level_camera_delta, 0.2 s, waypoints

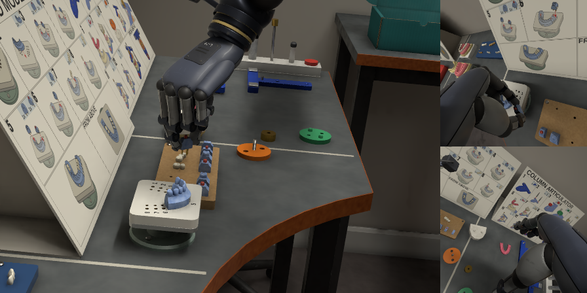R 129 160 1171, 0 100 0, -98 0 17, 96, tips 15 -12 123, 21 106 124, 4 106 125, -13 107 122, -28 104 102. L -16 365 888, 3 100 2, 72 -4 69, 7, tips 15 -29 124, 16 -58 125, 7 -45 65, -10 -41 58, -22 -41 52. Camera 472, 3 39 92, 100 -9 0

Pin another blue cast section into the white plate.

R500500500 L490501473500475499493t501492498i502509497m500500500r500500500l500500500
